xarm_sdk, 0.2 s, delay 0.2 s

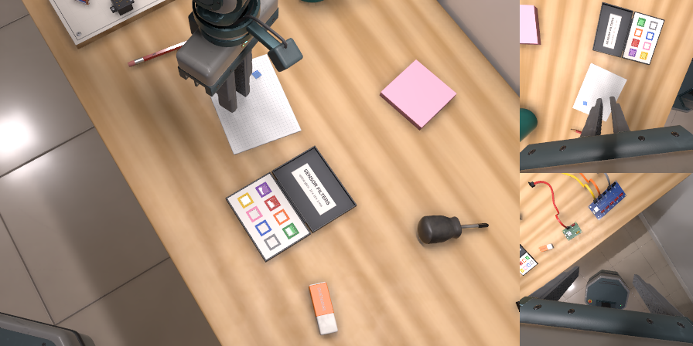R 595 95 1041, 0 0 -100, 0 -100 0, 128. L 432 617 859, 1 -1 -100, -38 -92 0, 18. Camera 540 273 1561, -7 33 -94, 97 23 1
right.set_servo_cartesian([594.8, 94.8, 1041.1, 179.9, 0.1, 0.0])
right.set_gripper_position(850)
left.set_servo_cartesian([431.7, 616.9, 859.3, 180.0, -0.6, -22.6])
left.set_gripper_position(120)

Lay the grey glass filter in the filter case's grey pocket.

right.set_servo_cartesian([595.1, 94.5, 1040.9, 179.9, 0.1, 0.0])
left.set_servo_cartesian([417.5, 644.1, 847.2, 180.2, 0.2, -15.8])
